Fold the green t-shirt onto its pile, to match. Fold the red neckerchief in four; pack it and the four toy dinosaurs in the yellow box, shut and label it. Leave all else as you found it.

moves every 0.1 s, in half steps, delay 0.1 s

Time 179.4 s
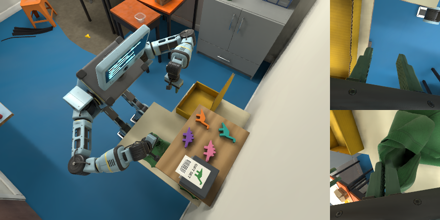C563 R480762335537576554457565437004e386739295 L506764421500600500420500560040e530721493

hold
hold
hold
hold
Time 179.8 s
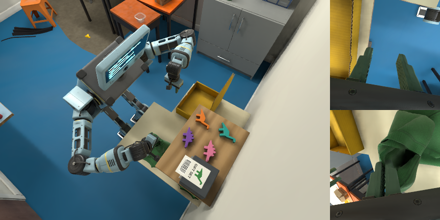C563 R480762335537576554457565437004e386739295 L506764421500600500420500560040e530721493

hold
hold
hold
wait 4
R496500495503500500500
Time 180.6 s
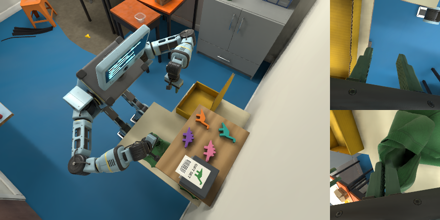C563 R480762335537576554457565437004e386739295 L506764421500600500420500560040e530721493

R493502489504500498500
R488504483505500496500
R486506479506498495500
R486508476509500495500
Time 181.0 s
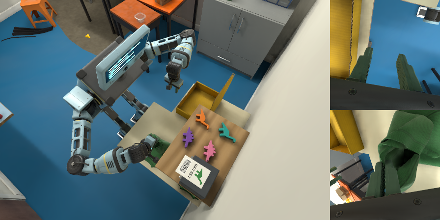C563 R478763332538573556458568439004e382741295 L506764421500600500420500560040e530721493

R487510477509500495500
R486510479509500495500
R486510479508500493500e473506499
R486510479508500493500
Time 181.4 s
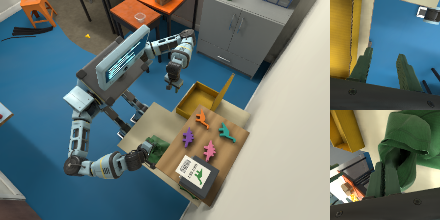C563 R475765328541568561462574444004e377744294 L506764421500600500420500560040e530721493

R488514480508500496500
R488516480509500495500
R488516480508500493500
R489516481508500493500
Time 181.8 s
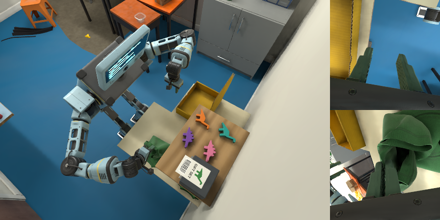C563 R472768323544562565465578449004e372747295 L506764421500600500420500560040e530721493

R489516484509500495500
R489518484509500495500
R489522481509500495500
R489522484509500495500
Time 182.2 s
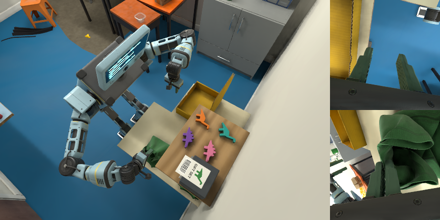C563 R470772319547556568468583454004e369750295 L506764421500600500420500560040e530721493

R491520488508500493500
R491522488508500493500
R493524487509500495500
R494524488509500495500
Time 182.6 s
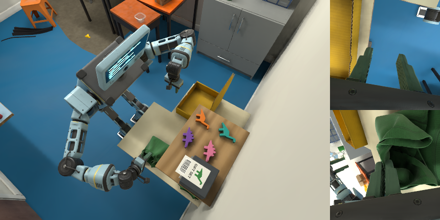C563 R468776316549549572472587459004e366753296 L506764421500600500420500560040e530721493

R495526491509500495500
R495526494509500495500
R496526495509500492500
R498526496509500492500
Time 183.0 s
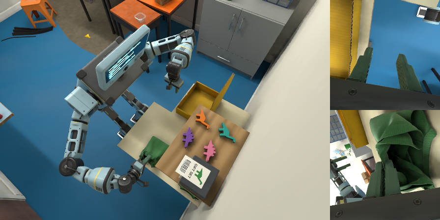C563 R467782315551542575476591466004e365757297 L506764421500600500420500560040e530721493

R498526496509500495500
R498522499508500496500
R500516500505500496500
hold
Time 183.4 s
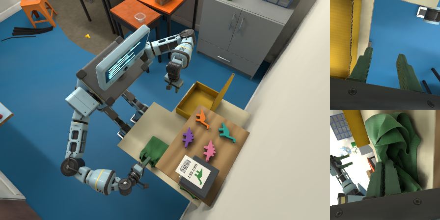C563 R466788314553535578480594471004e365760298 L506764421500600500420500560040e530721493

hold
hold
R500500500500500500514
R500500500500500500503
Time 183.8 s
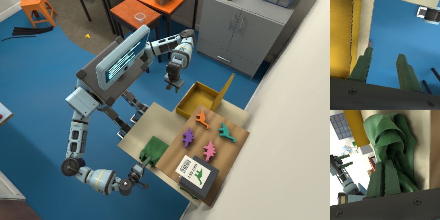C563 R466788314553535578480594471005e366760298 L506764421500600500420500560040e530721493

hold
R500498500
R500498500500500500515
R498496499
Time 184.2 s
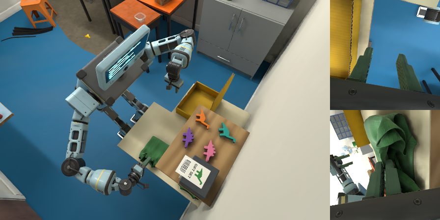C563 R466787314553535578480594471010e366760298 L506764421500600500420500560040e530721493

R498494499500500500517
R498494499
R498494496
R491494488
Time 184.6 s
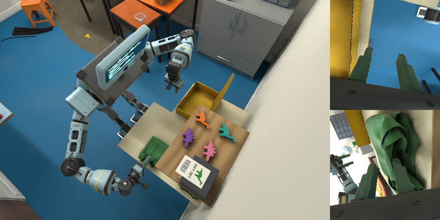C563 R466787314553535578480594471027e365760297 L506764421500600500420500560040e530721493

R484494478
R481494470
R477494467500500500504
R480494474497498500500
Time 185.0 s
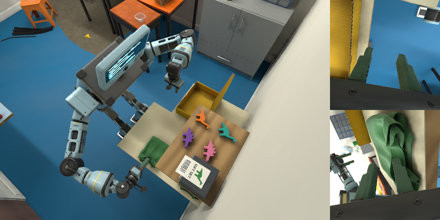C563 R462785307553535577480594472027e363759297 L506764421500600500420500560040e530721493

R487494485495494504505
R493492492488490506500
R497492500481484508500
R498488503477482507500e523474493
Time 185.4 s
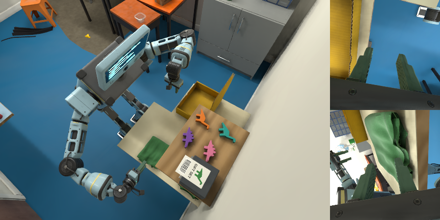C563 R460783305547541578480591464032e366756297 L506764421500600500420500560040e530721493

R498484506475482509503
R499480507475482509500
R499480507477482510500
R501480506478480508500
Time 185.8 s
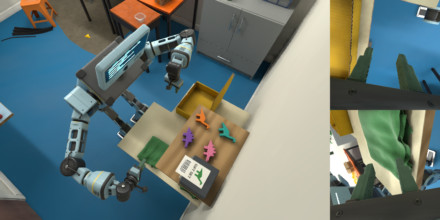C563 R459780306534558575480582446035e371751295 L506764421500600500420500560040e530721493

R502478507478480508503
R501478508475482509500
R501480508475482509500
R502484507477482510500
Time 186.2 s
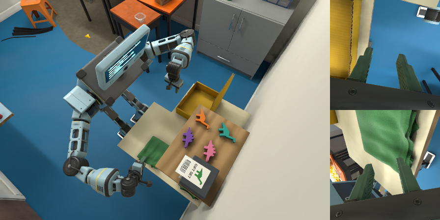C563 R460775308517573566485568428038e378746295 L506764421500600500420500560040e530721493

R504488508478480508500
R504490511479480504500
R504492511480478500503
R507492511482476497500
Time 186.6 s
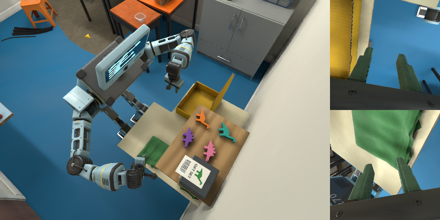C563 R460772310507582556493557418038e384742295 L506764421500600500420500560040e530721493

R510494513485474493500
R512494517485474493500
R512494517485474493500
R515494519485474493500
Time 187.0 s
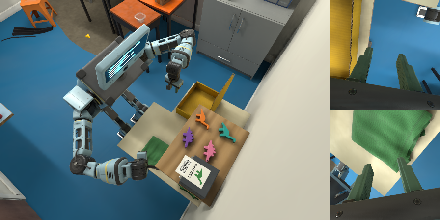C563 R463771313500589546512546412041e389741296 L506764421500600500420500560040e530721493

R517494521485474493500
R517494523485474493505
R519494525485474493500
R522496527485474493500
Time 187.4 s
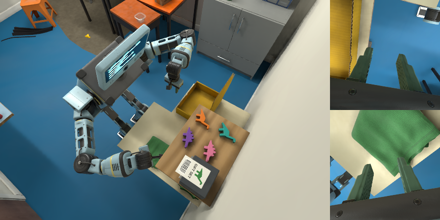C563 R466770318497593536532535412046e395739297 L506764421500600500420500560040e530721493

R524496528485474493500
R522496530485474493500e531482509
R524496531485474493500e530474510
R525496532485476493500e531478512
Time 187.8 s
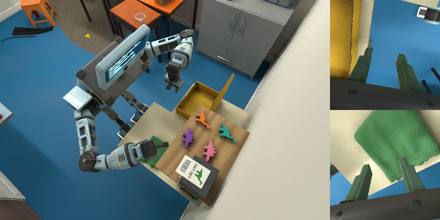C563 R471769324495597524551523417046e402735299 L506764421500600500420500560040e530721493

R527496534485476493503e535482514
R529498535485474493500
R530496536485474493497
R532498537485474493500e538480519
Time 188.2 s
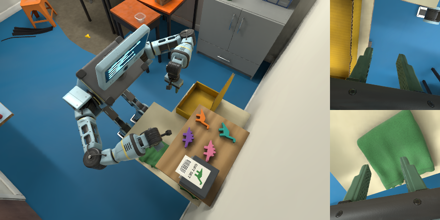C563 R478768331497599511567511426049e410732303 L506764421500600500420500560040e530721493

R532498537485474493500e532468520
R525500532488480496500e527474518
R519500525492486497500
R511500511497492498500
